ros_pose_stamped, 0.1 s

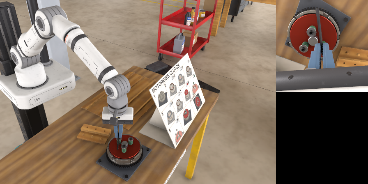R 717 38 139, 0 0 -100, -72 -69 0, 4. Base. Camera 1215 -395 803, -56 60 -57, 72 69 3
pose: {position: {x: 0.7171, y: 0.0381, z: 0.1395}, orientation: {x: 0.920, y: -0.393, z: -0.002, w: 0.001}}
gripper: {position: 0.0039}
base: {forward: 0.0000, left: 0.0000, turn_left: 0.000}

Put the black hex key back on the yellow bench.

pose: {position: {x: 0.7169, y: 0.0383, z: 0.1392}, orientation: {x: 0.904, y: -0.428, z: -0.006, w: 0.001}}
gripper: {position: 0.0000}
base: {forward: -0.0001, left: 0.0000, turn_left: 0.000}
